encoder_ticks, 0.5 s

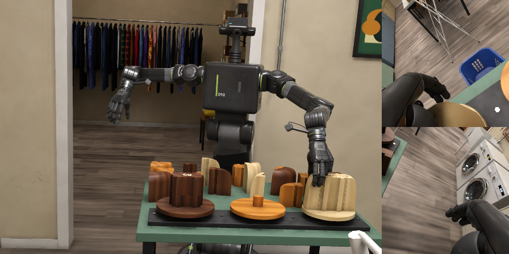R joints 31 87 -28 115 71 -61 30, 425 -419 262, 0 0 -100, 100 1 0, 96, tips 15 -12 123, 21 106 124, 4 106 125, -13 107 122, -28 104 102. L joints 67 45 -60 55 53 -59 29, 644 445 163, -2 -1 -100, -95 -32 2, 59, tips 15 -9 125, 24 -84 126, 7 -84 126, -10 -40 66, -21 -40 59. Torso joints 388. Base. Camera 2156 433 623, -94 -28 -20, -30 95 5
2403,3034,1733,3353,2860,1349,2386,96,15,-12,123,21,106,124,4,106,125,-13,107,122,-28,104,102,2808,2557,1364,2675,2652,1380,2377,59,15,-9,125,24,-84,126,7,-84,126,-10,-40,66,-21,-40,59,388,0,0,2048

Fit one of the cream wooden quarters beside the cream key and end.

2402,3035,1733,3353,2860,1351,2386,96,15,-12,123,21,106,124,4,106,125,-13,107,122,-28,104,102,2839,2608,1331,2882,2626,1267,2490,63,15,-7,125,24,-86,126,7,-86,126,-10,-40,66,-22,-40,59,389,0,0,2048
